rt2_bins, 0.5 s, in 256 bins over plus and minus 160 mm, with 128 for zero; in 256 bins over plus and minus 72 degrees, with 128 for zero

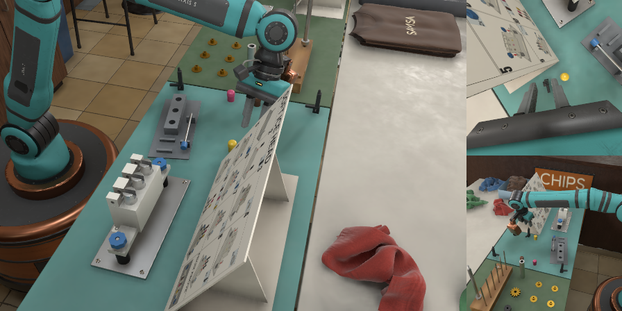R 821 -14 909, -9 -37 -93, -97 25 0, 29. Camera 1050 -754 1572, -25 67 -70, 93 36 0

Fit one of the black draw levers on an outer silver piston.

0 128 127 116 128 128 129 188
